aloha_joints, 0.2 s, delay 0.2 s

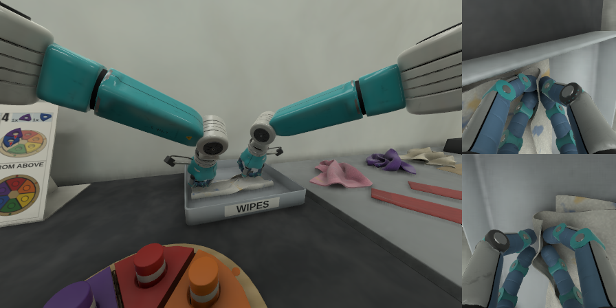R joints 84 24 -92 53 69 -43 -86, 696 -102 26, 57 11 -81, -71 57 -42, 11, tips 0 -12 123, 15 0 123, 0 12 124, -14 0 124. L joints 90 13 -100 59 -121 68 133, 633 67 24, 58 25 -78, 41 73 54, 4, tips 0 8 126, 10 0 125, 0 -9 125, -10 0 125. Torso joints 402. Base. Camera 170 -6 242, 96 -6 -27, -7 -100 0
[1.572, 0.234, -1.748, 1.038, -2.114, 1.182, 2.326, 0.03, 0.000, 0.008, 0.126, 0.010, 0.000, 0.125, 0.000, -0.009, 0.125, -0.010, 0.000, 0.125, 1.464, 0.423, -1.606, 0.930, 1.212, -0.749, -1.509, 0.09, 0.000, -0.012, 0.123, 0.015, 0.000, 0.123, 0.000, 0.012, 0.124, -0.014, 0.000, 0.124, 0.402, 0.000, 0.000, 0.000]

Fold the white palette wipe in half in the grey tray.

[1.569, 0.232, -1.749, 1.032, -2.114, 1.180, 2.323, 0.00, 0.000, -0.005, 0.119, -0.004, 0.000, 0.117, 0.000, 0.007, 0.117, 0.007, 0.000, 0.117, 1.459, 0.411, -1.603, 0.905, 1.219, -0.744, -1.526, 0.00, 0.000, -0.003, 0.123, 0.008, 0.000, 0.123, 0.000, 0.002, 0.123, -0.005, 0.000, 0.123, 0.402, 0.000, 0.000, 0.000]
